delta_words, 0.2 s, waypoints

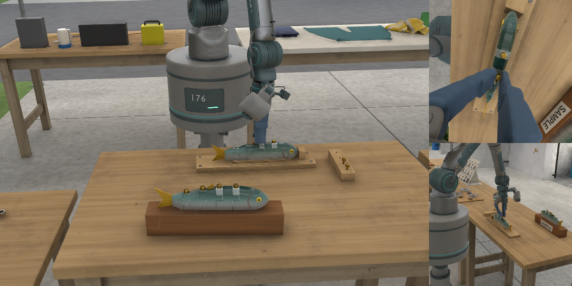R 124 541 1138, -4 100 -7, 5 -7 -100, 10. Base. Camera 631, -1 44 90, 100 2 0

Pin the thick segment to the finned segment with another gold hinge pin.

R down 3 tipaway 0 close 2 B500501500
